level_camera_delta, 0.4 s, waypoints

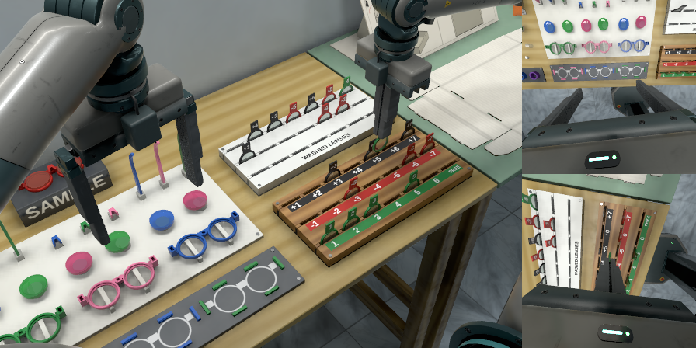R 190 675 791, -1 100 1, 57 1 -82, 2. L -164 508 472, 0 100 0, 75 0 66, 128. Base. Camera 771, -3 70 71, 100 5 0

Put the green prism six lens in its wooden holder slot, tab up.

R590525475499500499498 L500500500500500500500 B500500500
